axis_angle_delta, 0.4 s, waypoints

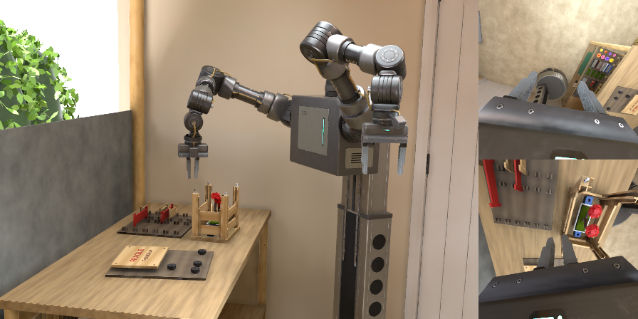R 530 -215 238, -1 -5 -100, -98 22 0, 16. L 280 611 383, -1 0 -100, 89 -46 -1, 80. Base. Camera 1182 1769 618, -39 -91 -15, -92 39 2

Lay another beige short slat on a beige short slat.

right position: 1.4 -4.1 0.0; rotation: -0.03 0.01 -1.00 26.7
left position: 0.0 0.0 0.0; rotation: -0.56 -0.49 0.67 0.1
